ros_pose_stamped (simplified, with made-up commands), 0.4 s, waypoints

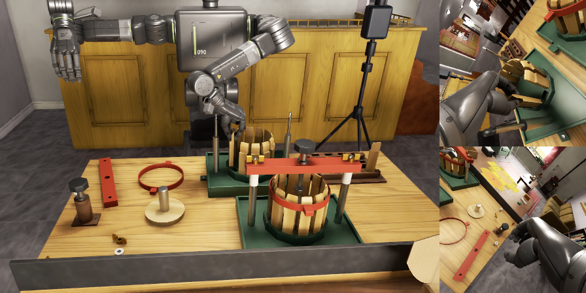R 412 -436 376, 0 0 -100, 97 25 0, 30, tips 15 24 124, 21 69 125, 4 69 125, -12 70 122, -28 72 109. L 426 48 166, -22 1 -98, 1 -100 -1, 4, tips 15 -37 124, 24 -56 126, 7 -56 125, -10 -42 56, -22 -42 51. Base. Camera 1473 -76 674, -88 7 -46, 7 100 0
right_pose: {position: {x: 0.4122, y: -0.4362, z: 0.3763}, orientation: {x: -0.613, y: -0.790, z: 0.000, w: 0.001}}
right_gripper: {position: 0.0296}
right_thumb: {thumb_x: 0.0150, thumb_y: 0.0245, thumb_z: 0.1241}
right_index: {index_x: 0.0210, index_y: 0.0693, index_z: 0.1254}
right_middle: {middle_x: 0.0041, middle_y: 0.0690, middle_z: 0.1254}
right_ring: {ring_x: -0.0124, ring_y: 0.0701, ring_z: 0.1217}
right_little: {little_x: -0.0276, little_y: 0.0720, little_z: 0.1090}
left_pose: {position: {x: 0.4259, y: 0.0475, z: 0.1660}, orientation: {x: -0.994, y: -0.006, z: 0.111, w: 0.005}}
left_gripper: {position: 0.0036}
left_thumb: {thumb_x: 0.0149, thumb_y: -0.0373, thumb_z: 0.1244}
left_index: {index_x: 0.0239, index_y: -0.0557, index_z: 0.1255}
left_middle: {middle_x: 0.0066, middle_y: -0.0561, middle_z: 0.1255}
left_ring: {ring_x: -0.0099, ring_y: -0.0424, ring_z: 0.0558}
left_little: {little_x: -0.0221, little_y: -0.0417, little_z: 0.0507}
base: {forward: 0.0000, left: 0.0000, turn_left: 0.000}

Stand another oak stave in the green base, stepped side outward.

right_pose: {position: {x: 0.4117, y: -0.4369, z: 0.3762}, orientation: {x: -0.613, y: -0.790, z: 0.000, w: 0.000}}
right_gripper: {position: 0.0305}
right_thumb: {thumb_x: 0.0150, thumb_y: 0.0245, thumb_z: 0.1245}
right_index: {index_x: 0.0210, index_y: 0.0688, index_z: 0.1257}
right_middle: {middle_x: 0.0041, middle_y: 0.0691, middle_z: 0.1254}
right_little: {little_x: -0.0275, little_y: 0.0722, little_z: 0.1090}
left_pose: {position: {x: 0.4259, y: 0.0474, z: 0.1493}, orientation: {x: -0.994, y: -0.005, z: 0.111, w: 0.005}}
left_gripper: {position: 0.0000}
left_thumb: {thumb_x: 0.0169, thumb_y: -0.0483, thumb_z: 0.1204}
left_index: {index_x: 0.0228, index_y: -0.0507, index_z: 0.1235}
left_middle: {middle_x: 0.0055, middle_y: -0.0494, middle_z: 0.1223}
left_ring: {ring_x: -0.0100, ring_y: -0.0425, ring_z: 0.0556}
left_little: {little_x: -0.0218, little_y: -0.0417, little_z: 0.0506}
base: {forward: 0.0001, left: 0.0002, turn_left: 0.000}
